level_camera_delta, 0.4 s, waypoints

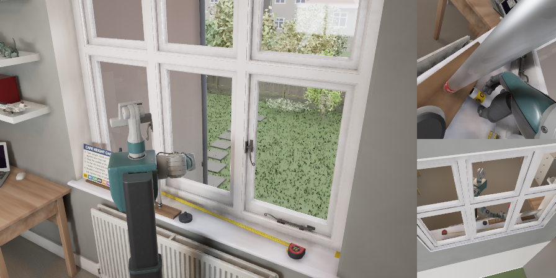R -426 1207 1995, 9 99 7, -89 5 45, 36, tips 15 21 124, 23 72 125, 7 72 125, -10 40 66, -22 39 59. Base. Camera 1233, 0 39 92, 100 1 0

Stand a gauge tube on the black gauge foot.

R500507500499500499499t500501500m500500500r500500500l500500501 B500500499
